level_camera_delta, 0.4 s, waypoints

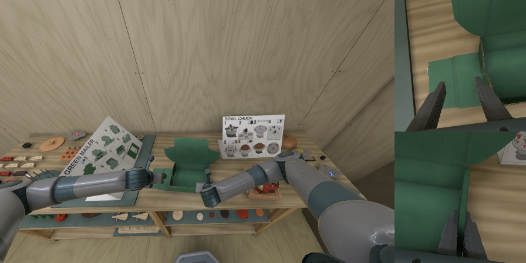R 67 745 385, 5 77 64, 100 0 -8, 9. L -211 678 379, 5 85 52, 100 0 -9, 55. Base. Camera 773, 0 67 74, 100 0 0

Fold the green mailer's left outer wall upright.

R500506500500500503491 L465555450526500498500 B500499500
